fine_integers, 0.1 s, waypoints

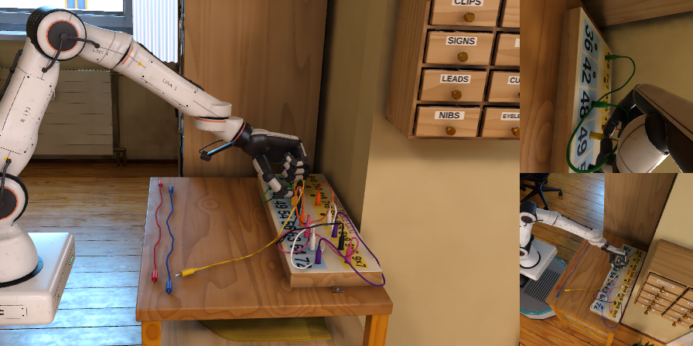R 731 171 842, 47 -54 -70, 76 65 1, 0, tips 23 54 154, 26 78 156, 9 61 97, -14 57 86, -30 57 78. Base. Camera 454 -1250 1438, 12 93 -35, 99 -11 5
73146,17107,84182,9966,21607,-4088,0,2300,5363,15441,2608,7779,15644,923,6127,9702,-1375,5730,8631,-2971,5701,7758,0,0,0

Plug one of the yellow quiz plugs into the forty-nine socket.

72893,16895,83111,9941,21649,-4190,0,2633,6785,14765,2841,6465,14976,924,6142,9220,-1422,5864,8166,-2995,5835,7403,-19,0,6
